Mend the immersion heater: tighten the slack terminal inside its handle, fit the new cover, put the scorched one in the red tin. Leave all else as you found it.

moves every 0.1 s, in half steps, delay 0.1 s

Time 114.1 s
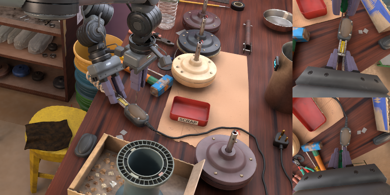C542 R510671451500600500427500432013e466576398 L497694459544576453426500432025e474607564

R500500500500606500500e502502500
R502500500500606500500e502504500
R500502500500606500500e502500500
R500500500500606500500e500498500
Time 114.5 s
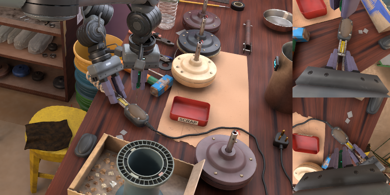C542 R510672451500600500400500507013e466576398 L497694459544577453426500432025e474607564

R500498500500606502500e502500502
R502498500500606502500e500504502
R500500500500606500500e500504498
R500502500500598500500e500498500
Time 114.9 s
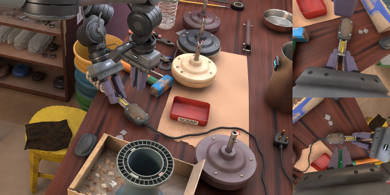C542 R510672451500600500437500578013e466577398 L497694459544576453426500432025e474607564

R502506500500560500500
R500512500500514500500
R500510500500458500500
R500506500500414500500
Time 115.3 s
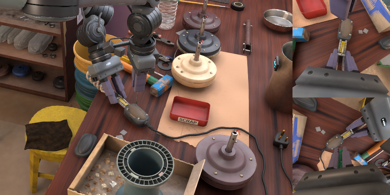C542 R510673451500600500463500593013e466576399 L497694459543577453426500432025e474607564

R498506498500396500500
R498506498500392498500
R498506498500390498500
R500506498498390498500
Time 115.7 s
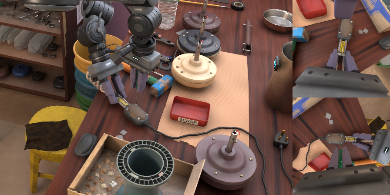C542 R510673451500600501409500541013e466571400 L497694459544577453426500432025e474607564

R500506498498390498500
R500506498498392498500e499490508
R500506498500392498500e500502502
R500506498500390500500e500504502
